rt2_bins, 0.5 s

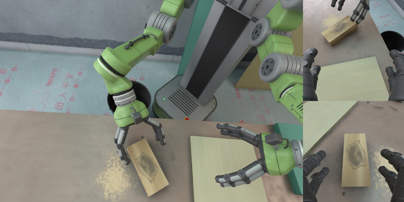R 677 156 915, 20 72 -66, 96 -27 0, 100, tips 18 -58 146, 18 58 147, -18 58 147, -18 -58 147. L 532 324 963, 43 -60 -67, -85 -52 -8, 126, tips 18 74 147, 18 -74 147, -18 -74 147, -18 74 147. Camera 773 230 1404, -40 -31 -86, -72 69 9

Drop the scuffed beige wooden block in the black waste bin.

0 139 153 80 128 128 128 52 128 128 128 128 128 128 128 128 128 128 128 128 128 128 128 128 128 128 0 128 128 128 128 128 128 128 128 128 128 128 128
